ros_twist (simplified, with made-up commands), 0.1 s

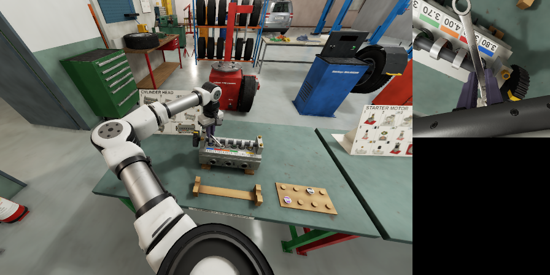R 762 63 1003, -1 -1 -100, -66 75 0, 14. Base. Camera 251 12 1472, 71 10 -69, 14 -99 0

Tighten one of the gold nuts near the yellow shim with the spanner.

twist: {linear: {x: 0.002, y: -0.084, z: 0.031}, angular: {x: 0.02, y: 0.05, z: -0.68}}
gripper: {position: 0.000}
cmd_vel: {linear: {x: 0.000, y: 0.000}, angular: {z: 0.00}}
